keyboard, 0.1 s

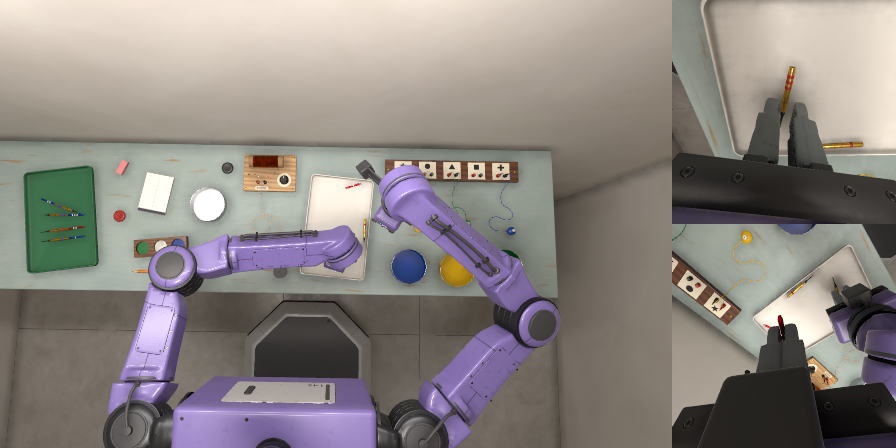R 123 918 140, 0 100 0, -55 0 -83, 5. L 18 1128 68, 0 100 0, 30 0 95, 15. Base. Camera 1169, 1 99 13, 100 -1 0

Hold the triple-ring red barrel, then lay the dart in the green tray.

R> x5 L> d1 f6
